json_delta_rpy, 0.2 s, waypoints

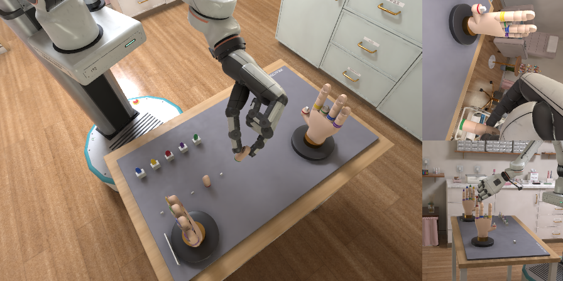R 760 -31 927, 25 -75 -61, 87 45 -20, 3, tips 21 49 176, 23 83 178, 9 64 89, -14 61 80, -31 59 73. Base. Camera 885 -257 1373, -38 37 -85, 79 61 -8

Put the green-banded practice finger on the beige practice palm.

{"arm": {"position": {"x": 19.9, "y": 33.0, "z": 17.1}, "rotation": {"roll": 2.9, "pitch": 0.9, "yaw": 9.1}, "grip": 0.00, "thumb": {"thumb_x": 1.9, "thumb_y": 18.3, "thumb_z": -5.7}, "index": {"index_x": 2.4, "index_y": -16.9, "index_z": -5.9}, "middle": {"middle_x": -0.1, "middle_y": -0.1, "middle_z": -0.1}, "ring": {"ring_x": -0.6, "ring_y": 0.9, "ring_z": -0.6}, "little": {"little_x": 1.1, "little_y": -0.9, "little_z": 0.4}}, "base": {"forward": 0.0, "left": 0.1, "turn_left": 0.0}}
